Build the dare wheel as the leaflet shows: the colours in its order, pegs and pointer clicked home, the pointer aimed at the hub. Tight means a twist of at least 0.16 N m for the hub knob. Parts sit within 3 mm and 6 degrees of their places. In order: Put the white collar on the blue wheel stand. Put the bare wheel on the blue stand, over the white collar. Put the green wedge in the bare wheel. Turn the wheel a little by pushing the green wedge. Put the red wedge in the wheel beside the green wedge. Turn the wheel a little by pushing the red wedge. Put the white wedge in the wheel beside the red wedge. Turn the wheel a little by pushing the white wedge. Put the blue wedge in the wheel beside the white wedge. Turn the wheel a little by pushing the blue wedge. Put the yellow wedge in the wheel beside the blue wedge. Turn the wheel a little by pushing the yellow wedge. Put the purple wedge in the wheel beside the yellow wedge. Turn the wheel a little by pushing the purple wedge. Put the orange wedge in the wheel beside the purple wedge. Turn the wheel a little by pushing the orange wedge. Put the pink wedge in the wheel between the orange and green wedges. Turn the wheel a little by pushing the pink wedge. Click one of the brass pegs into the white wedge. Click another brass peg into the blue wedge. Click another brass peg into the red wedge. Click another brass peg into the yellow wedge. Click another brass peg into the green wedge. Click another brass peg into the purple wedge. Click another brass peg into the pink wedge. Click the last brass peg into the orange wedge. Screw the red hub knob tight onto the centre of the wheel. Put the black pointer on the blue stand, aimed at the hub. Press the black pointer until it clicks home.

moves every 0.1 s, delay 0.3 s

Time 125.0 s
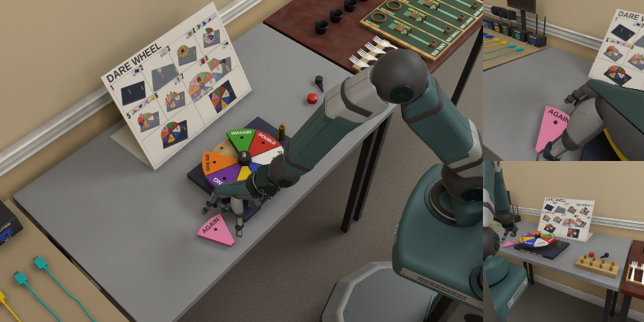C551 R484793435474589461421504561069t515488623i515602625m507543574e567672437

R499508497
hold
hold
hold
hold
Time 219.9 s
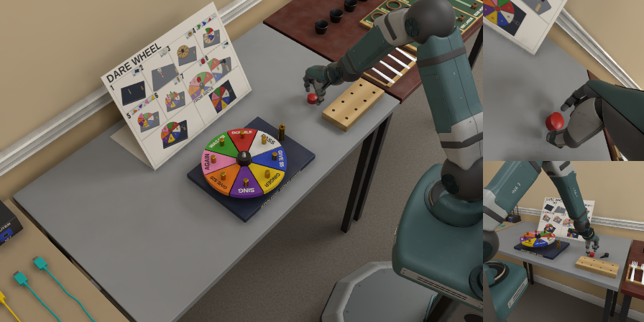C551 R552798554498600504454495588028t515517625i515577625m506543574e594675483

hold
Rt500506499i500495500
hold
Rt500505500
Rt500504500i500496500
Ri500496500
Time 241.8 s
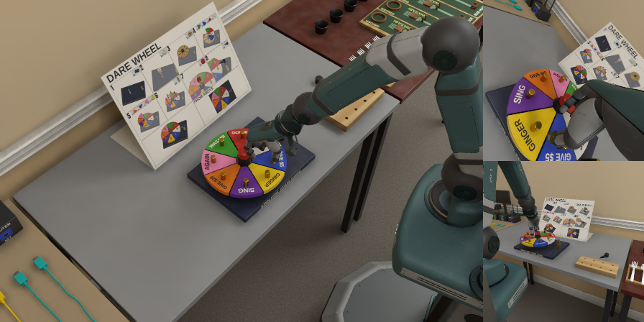C551 R511778476504600498408505539026t515517624i515573625m506544574e591659445

R481501496500498500500i499506500
R480501502
R484500511500501499500i499502500
R493499516500503500500i500499500
R503500515500504500500
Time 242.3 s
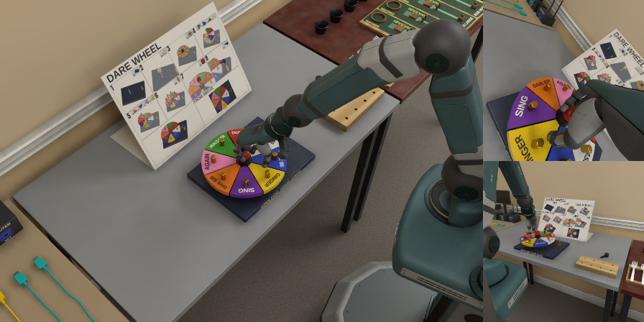C551 R503778474505600498407505536028t515517624i515578625m506544574e586661446

R508500511500503500500i501498500
R510500510500503500500i500497500
R511500509i500494500
R512500506500502500500i500492500
R513500502i500490499
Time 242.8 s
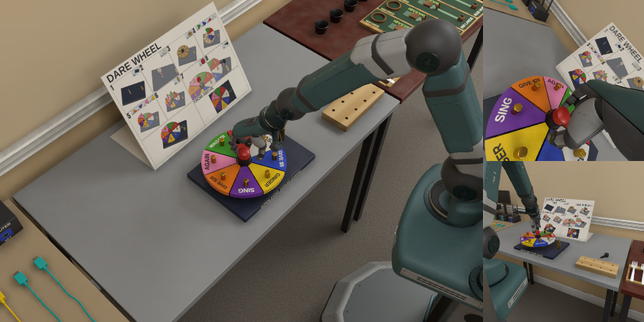C551 R503778481505600498409505541031t514517624i516582626m506544574e585662448

R513500499500501500500i500488499
R513500497i501486499
R512500494i502485499
R509500491500499499500i503488499
R506501489500498499500i502493499
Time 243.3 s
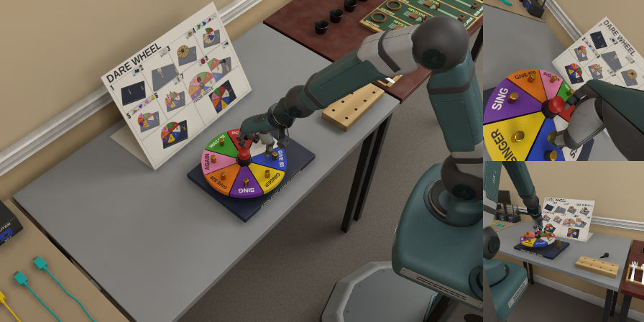C551 R508778483504600498410505544030t514517624i513580625m506544574e589660448

R503501489500498500500i501499500
R501500489500498500500i500506501
R498500490500497500500i499507501
R495500491500497500500i499506501
R493500493500498500500i499504500
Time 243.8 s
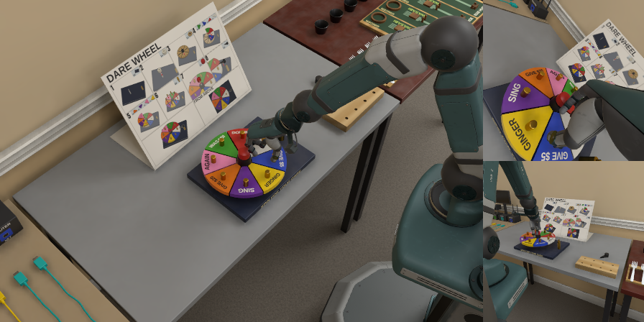C551 R511778478505600498409505541024t515517624i516570625m506543574e591659446

R491500495500498500500i500505500
R487500496500498500500
R481500496500498500500i500507501
R480500501i499507501
R484501511500501500500i499503500
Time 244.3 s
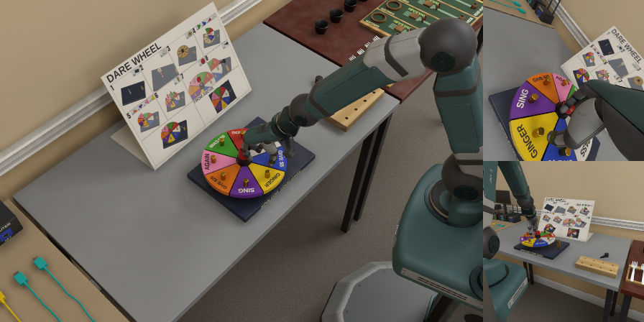C551 R507778474505600498407505537026t515517624i516573625m506544574e589659445

R493500516500503500500i500499500
R503500515500504500500i500497500
R507500510
R506500505500501500500
Ri499495499
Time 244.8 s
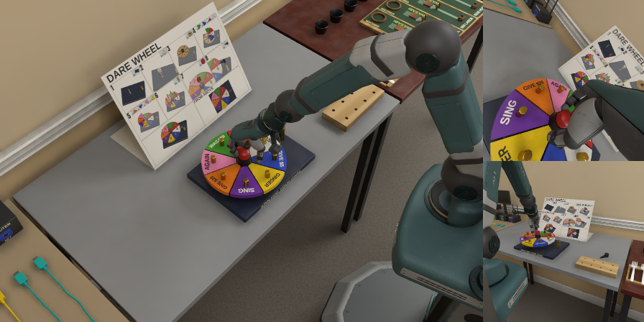C551 R501778478505600498408505539029t515517624i515579626m506544574e585662447

Ri498494499
R503500503i498492499
hold
R504500504i498491499
R507501507500502500500i498490499
R510501509500503500500
R513501510i498488498
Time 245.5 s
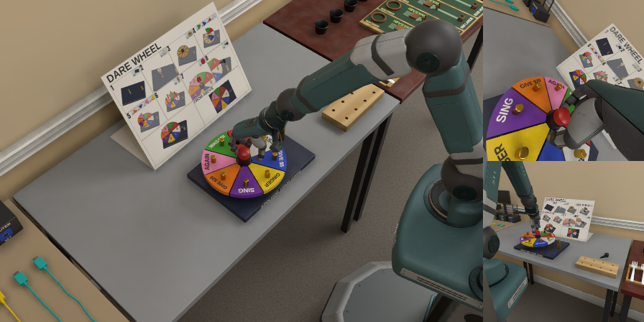C551 R502778479505600498408505540030t514517624i516580626m506544574e585662448

R515501508500503499500i498486498
R515500502i500485498
R515500498i502484498
R513500495
R511500491i502485499
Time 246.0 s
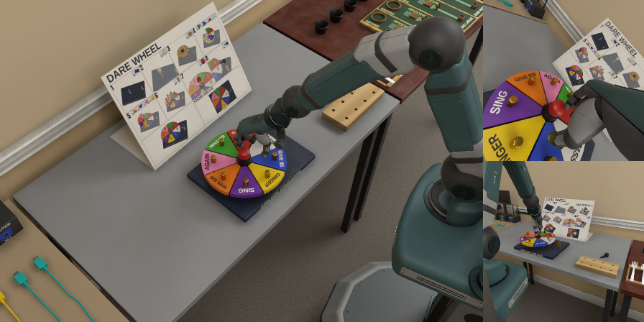C551 R506778483504600498410505543030t515517624i513581625m506544574e587661448

R507500489500499500500
R504500490500498500500i500502501
R502500491500498500500i500509501
R500500490500498500500i500510501
R496500491500498500500i500507501
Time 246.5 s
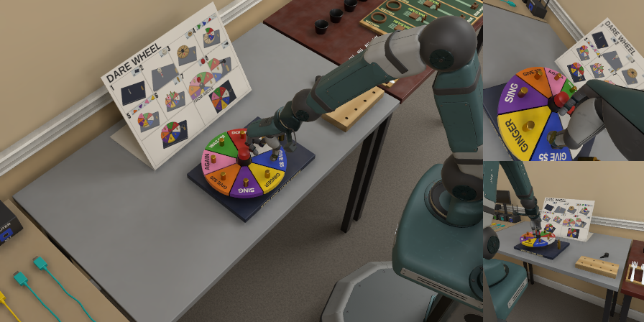C551 R511778479504600498409505542022t515517624i515565624m506543574e591659446

R493500492500498500500i500504501
R491501494500498500500i500504500
R489501495500498499500i500505500
R484501496500498499500i500506500
R480500499500498500500i499507501
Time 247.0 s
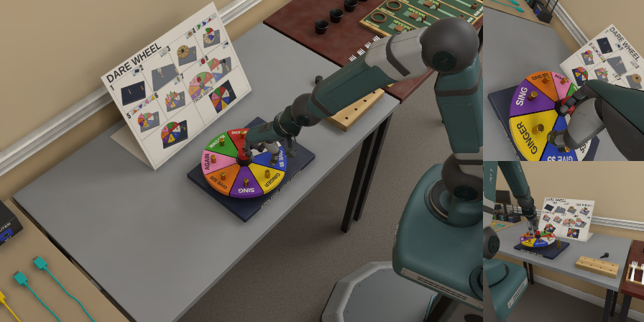C551 R509778475504600498408505539026t515517624i515572625m506544574e590659445

R482500508500500500500
R488500515500502500500i500499500
R499500516500503500500
R506500512500503501500
R506500506i500498500
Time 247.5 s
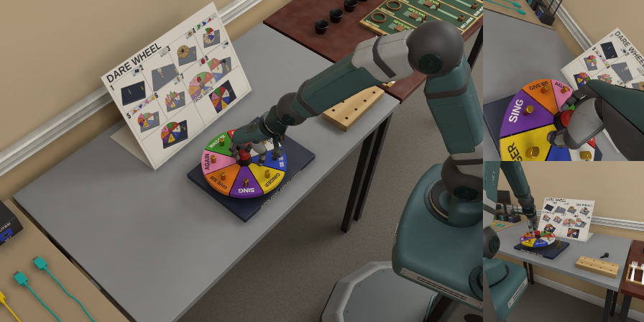C551 R501778477505600498408506538029t515517624i515579626m506544574e584662447

R504500503500501500500i499496500
Ri499494499
Ri499493499
Ri498492499
R502500503i498491499
R498500505i498490499
R494500507500500500500
